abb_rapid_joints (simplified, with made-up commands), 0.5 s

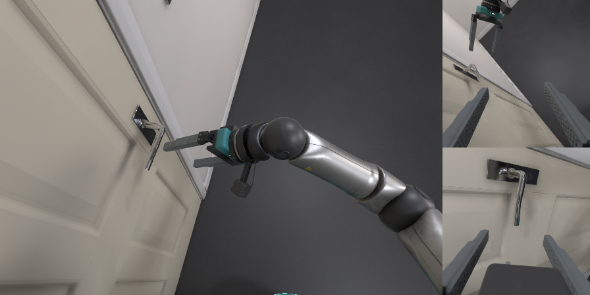R joints 49 26 -37 96 -121 63 -98, 557 3 1087, 54 64 -55, -35 -42 -84, 80. L joints 11 55 31 129 106 -94 133, 325 218 1186, 43 -68 -60, -89 -20 -41, 80. Torso joints 312. Camera 296 26 1620, 40 -17 -90, -51 -86 -7
T_ROB_R: MoveAbsJ [49.4,25.6,-37.0,95.6,-120.9,63.2,-98.3], v10, fine, tool0;
T_ROB_R: g_MoveTo 79.9;
T_ROB_L: MoveAbsJ [11.2,55.2,31.3,129.0,106.4,-93.8,132.7], v10, fine, tool0;
T_ROB_L: g_MoveTo 80.0;
Set_torso [311.8];

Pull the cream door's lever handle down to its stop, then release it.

Stop;
